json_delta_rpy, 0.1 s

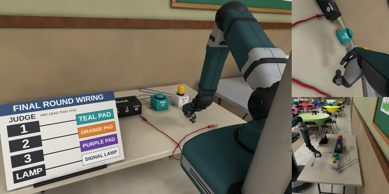R 554 -149 43, 9 -29 -95, 100 5 8, 11, tips 17 28 107, 18 66 108, 7 43 74. Base. Camera -181 433 583, 84 -35 -41, -37 -93 4

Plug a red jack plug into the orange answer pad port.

{"arm": {"position": {"x": -9.7, "y": -19.4, "z": -1.0}, "rotation": {"roll": -0.2, "pitch": 1.0, "yaw": -2.1}}}
